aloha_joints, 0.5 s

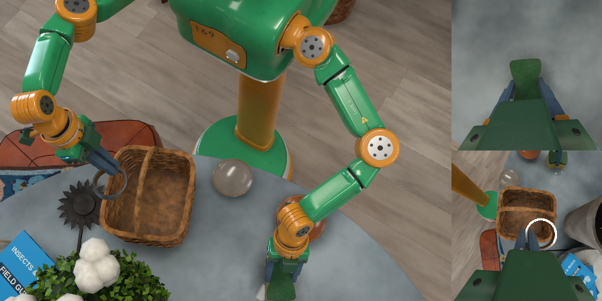R joints 105 12 -103 41 128 -90 -87, 448 -49 236, -10 35 -93, 90 43 6, 6. L joints 53 66 -74 90 -122 60 -116, 413 349 29, 30 14 -94, 54 -84 4, 47. Torso joints 776. Camera 599 330 1122, -32 -21 -92, -55 84 -1
[0.920, 1.151, -1.286, 1.570, -2.132, 1.053, -2.018, 0.59, 1.836, 0.209, -1.793, 0.722, 2.226, -1.575, -1.518, 0.07, 0.776]

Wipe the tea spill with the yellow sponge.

[0.954, 1.243, -1.239, 1.928, -2.189, 1.355, -1.517, 0.58, 1.836, 0.212, -1.793, 0.724, 2.226, -1.574, -1.518, 0.00, 0.776]
